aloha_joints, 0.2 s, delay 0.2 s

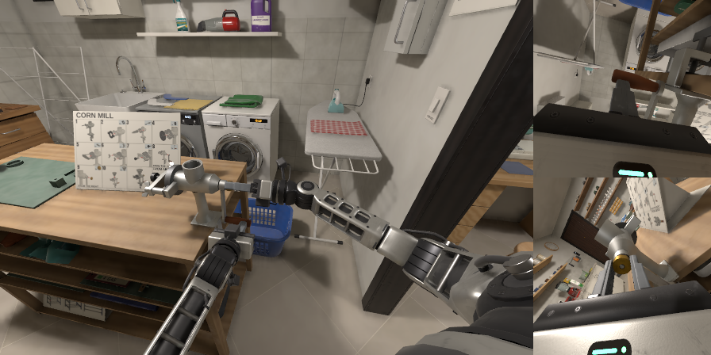R joints 21 42 -25 89 131 -32 135, 565 -190 1010, 66 75 0, 58 -51 -64, 27. L joints 26 -12 -49 66 -9 -23 22, 528 -198 880, 71 -61 -34, 65 76 1, 0. Torso joints 459. Base. Head -30 34. Camera 116 -44 1351, 72 -41 -56, -50 -87 0
[0.459, -0.204, -0.861, 1.154, -0.153, -0.407, 0.391, 0.00, 0.373, 0.741, -0.431, 1.547, 2.291, -0.560, 2.364, 0.25, 0.459, 0.000, 0.000, 0.000, -0.525, 0.595]

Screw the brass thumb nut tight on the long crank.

[0.459, -0.204, -0.861, 1.154, -0.153, -0.407, 0.391, 0.00, 0.396, 0.781, -0.488, 1.551, 2.368, -0.531, 2.626, 0.37, 0.459, 0.000, 0.000, 0.000, -0.524, 0.595]
